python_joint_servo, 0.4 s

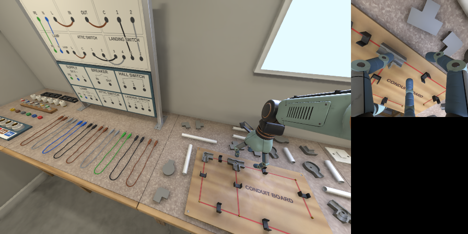R joints 7 4 109 2 56 82, 406 -53 63, 0 0 -100, 0 -100 0, 72, tips 0 -44 146, 39 22 147, -38 22 146. Torso joints 134. Base. Camera 70 224 542, 75 12 -65, 16 -99 0
arm.servo_j([0.131, 0.075, 1.895, 0.028, 0.972, 1.431])
arm.gripper.move(0.072)
arm.move_thumb(0.000, -0.044, 0.146)
arm.move_index(0.039, 0.022, 0.147)
arm.move_middle(-0.038, 0.022, 0.146)
torso.move(0.134)
base.move(0.000, 0.000, 0.000)

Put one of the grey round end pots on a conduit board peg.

arm.servo_j([0.276, 0.214, 1.685, 0.053, 1.051, 1.946])
